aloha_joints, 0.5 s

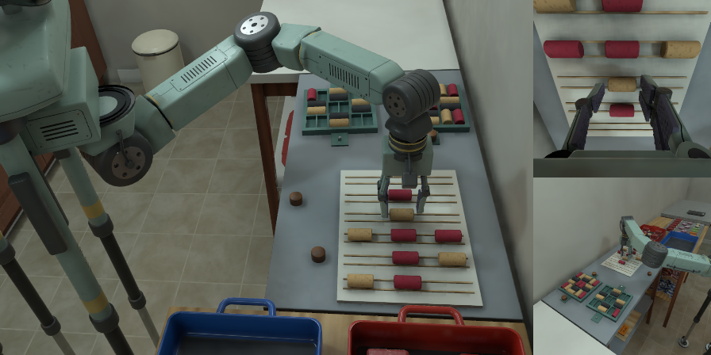R joints -24 105 88 91 75 92 44, 728 -210 48, 0 1 -100, -93 37 0, 54. Torso joints 618. Base. Camera 372 -874 795, 12 74 -66, 96 -25 -11
[-0.416, 1.841, 1.537, 1.581, 1.305, 1.604, 0.773, 0.45, 0.618, 0.000, 0.000, 0.000]

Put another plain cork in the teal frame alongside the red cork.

[-0.416, 1.835, 1.543, 1.586, 1.311, 1.596, 0.771, 0.34, 0.618, 0.000, 0.000, 0.000]
